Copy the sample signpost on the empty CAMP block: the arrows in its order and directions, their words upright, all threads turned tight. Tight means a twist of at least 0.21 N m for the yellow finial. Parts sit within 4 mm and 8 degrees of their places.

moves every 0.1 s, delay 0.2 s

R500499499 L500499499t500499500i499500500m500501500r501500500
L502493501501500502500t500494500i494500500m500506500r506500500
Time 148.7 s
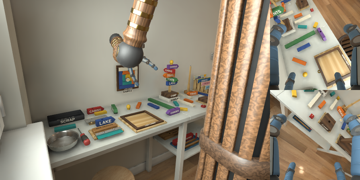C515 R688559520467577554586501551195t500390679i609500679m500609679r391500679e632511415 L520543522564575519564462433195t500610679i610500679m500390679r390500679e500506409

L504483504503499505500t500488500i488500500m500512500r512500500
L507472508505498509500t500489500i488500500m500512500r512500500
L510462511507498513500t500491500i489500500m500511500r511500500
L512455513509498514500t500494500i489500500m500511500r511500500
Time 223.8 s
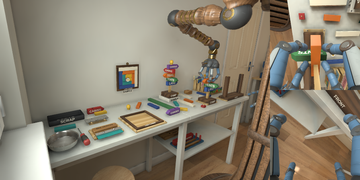C515 R779621583467577554587501550195t500390679i609500679m500609679r391500679e723573478 L663565587499600506402498520061t500540679i540499678m500460679r460501679e575450552

L469479490502494501500e474480483
L456488487503492501500e467485478
L449499485503490501500e464489475
L446504485503489501500e465490473
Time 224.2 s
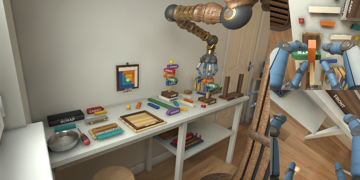C515 R780621583467577554586501550195t500390679i609500679m500609679r391500679e723573478 L654557585498600509401496514062t500541679i540499678m500459679r460501679e569443547

L446503486503489502500e465491471
L447503485503490502500e465493469
L447503485503490501500e467493467
L447503485504489501500e468492465
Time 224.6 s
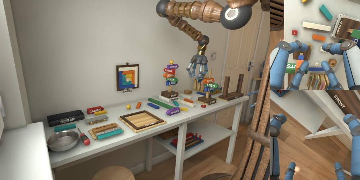C515 R779621583467577554587501550195t500390679i609500679m500609679r391500679e723573479 L628558578494599514400494495062t500541679i540500678m500459679r460501679e549438532

L447503485504489501500e470495464
L447503486504490501500e472497463
L446503486504490501500e472497460
L447504486504489501500e474498460
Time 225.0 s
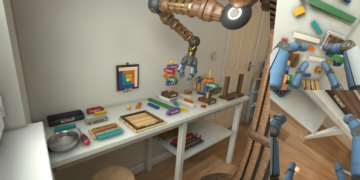C515 R779621583467577555586501550195t500390679i609500679m500609679r391500679e723573479 L604560573490598518402494479062t500541679i540500678m500459679r460501679e535435515

L448505486503489501500e476499460
L448505485503490500500e479500458
L448505486503490500500e480503457
L448506486503490500500e476518450
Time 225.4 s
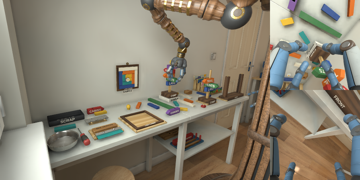C515 R779621583467577555586501550195t500390679i609500679m500609679r391500679e723573479 L583562568487597521406495465062t500541679i540500678m500459679r460501679e527434501

L448507486503490500500e477520448
L448508485503489499500e485512455
L448508487503489499500e490504461
L449509487503490499500e493504465
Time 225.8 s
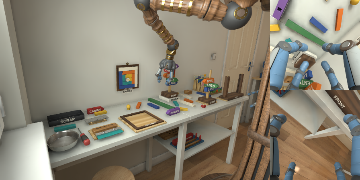C515 R779620583467577555586501550195t500390679i609500679m500609679r391500679e723573479 L557565561485596523414499449062t500541679i540500678m500459679r460501679e516440475

L449509487502490499500
L449509486502490499500
L449509486502490498500
L449510486501490498500e498506478
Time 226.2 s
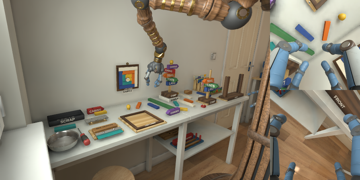C515 R779621583467577554587501550195t500390679i609500679m500609679r391500679e723573479 L534570555484596524423503437062t500541679i540500678m500459679r460501679e513442459

L450511487501490498500e499505484
L450511488501490498500e498509484
L450511487501490498500e498512485
L449512486501490498500e498514489
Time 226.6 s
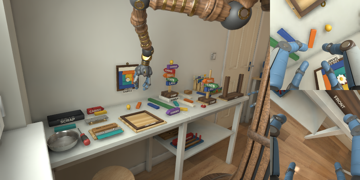C515 R779621583467577554587501550195t500390679i609500679m500609679r391500679e723573479 L511575550484596523433507426062t500541679i540500678m500459679r460501679e512445450

L450513487500490498500e498516494
L450513487500490498500e498518496
L450513487500490498500e499519496
L450513487500490498500e499521497
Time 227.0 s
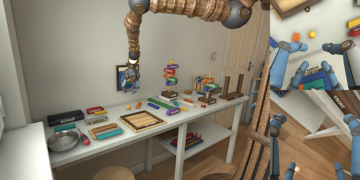C515 R779621583467577555587501550195t500390679i609500679m500609679r391500679e723572479 L488581544485597521446510416062t500541679i540500678m500459679r460501679e511451446

L450513488500490498500e499523500
L450512487500490499500e499524503
Re500501499 L450514487500490499500e500529507
L450513488500490499500e500530511
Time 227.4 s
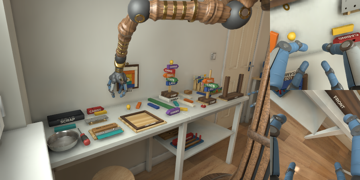C515 R779621583467577555587501550195t500390679i609500679m500609679r391500679e723573479 L465588538486597518459511409062t500541679i540500678m500459679r460501679e511462446

L451514488499490499500e501533517
L456519490499491499500e503536522
L463524492500492499500e505536526
L478524495
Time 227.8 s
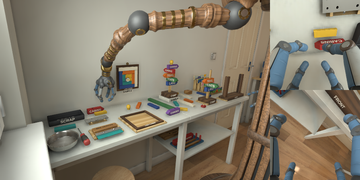C515 R779620583467577555587501550195t500390679i609500679m500609679r391500679e723573479 L443595533488598516473512404062t500541679i540500678m500459679r460501679e511476452

L491520498500498502500
L499510500
hold
hold
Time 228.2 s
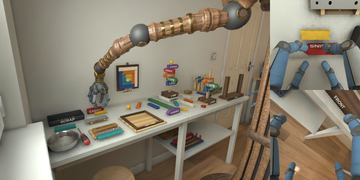C515 R779621583468577554587501550195t500390679i609500679m500609679r391500679e723573479 L437604532487598515478512403062t500541679i540500678m500459679r460501679e513485457

hold
L501500500
hold
L501502501r500499500
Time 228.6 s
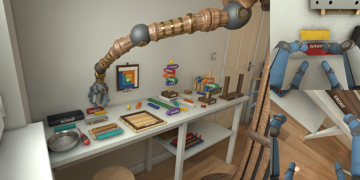C515 R779621583467577555587501550195t500390679i609500679m500609679r391500679e723573479 L437604532486598515478512403062t500541679i540500678m500459679r460501679e513485457

L500507502499500500500t500497499i495500499m500505499r505499499
L501512502t500498500i499500500m500502500r502500500
L501513502t500499500i499500500
L501511501t500496499i495500498m500505498r505500498
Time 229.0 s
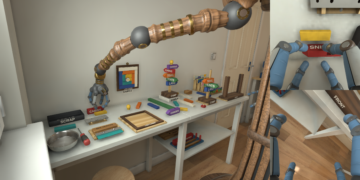C515 R779621583468577554587501550195t500390679i609500679m500609679r391500679e723573479 L436608533487598514478511403057t500539678i538500678m500462678r463500678e514489461

L500508500t500501500i500501500m499500500r501500500
L501504499t500498499i496500499m500504499r504500499
L502501499t500501501i502500501m500498501r497500501
Lt500499500i499500500m500501500r501500500
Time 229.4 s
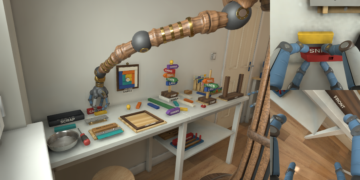C515 R779621583467577554587501550195t500390679i609500679m500609679r391500679e723573479 L436612533487598514478511403055t500538678i536500677m500464678r465500678e515493463

Lt500496499i495500498m500505498r505500498
Lt500500501i502500501m500498501r498500501
Lt500501501
Lm500496502
L503497501
hold
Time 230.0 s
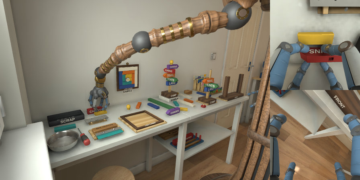C515 R779621583467577554587501550195t500390679i609500679m500609679r391500679e723573479 L436612533487598514478511403053t500537679i536500678m500464678r464500678e515493463

hold
hold
Lt500496500i496500500m500504500r504500500
Lt500495500m500505500r505500500
Lt500495500i495500500m500505500r505500500
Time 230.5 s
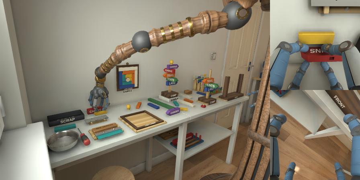C515 R779621583467577554587501550195t500390679i609500679m500609679r391500679e723573479 L436612534487598514478511403055t500537679i538500679m500462679r463500679e515493463

Lt500495500i495500500m500505500r505500500
Lt500495500i496500500m500505500r505500500
Lt500498500i495500500m500505500r505500500
Lt500499499i498500499m500502499r502500499
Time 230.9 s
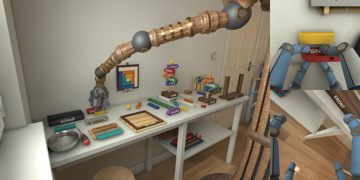C515 R779621583467577554587501550195t500390679i609500679m500609679r391500679e723573479 L436612534487598514478511403042t500531679i532500679m500469679r468500679e515493463

Lt500496498i494500497m501506497r506501497
Lt500492496i491499495m501510495r510501495
Li491499495r510502495
L502494500i492498497
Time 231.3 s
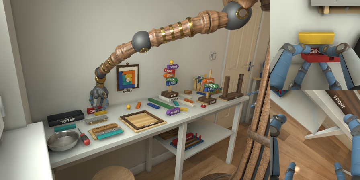C515 R779621583467577554587501550195t500390679i609500679m500609679r391500679e723573479 L436612534487598514478511403039t500530679i529501678m499471678r471499679e515493463

L502484499i493497498m503507497e497488497
L503471499i494496498r508505497e494477491
L509459500500499500500m504507497e492467484
L522458502500496499500e492462481
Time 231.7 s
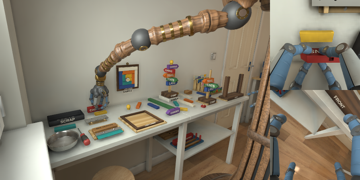C515 R779620583468577554587501550195t500390679i609500679m500609679r391500679e723573479 L437608534486598514478511403036t500528678i528502677m498473678r472498677e515490462

L538467504500492498500e494461482
L550478506500490497500i494495497r508506496e496464488
L555482507500490497500e498467491
Re500499499 L555482507500490497500i494494497m505507497r508507496e499469495
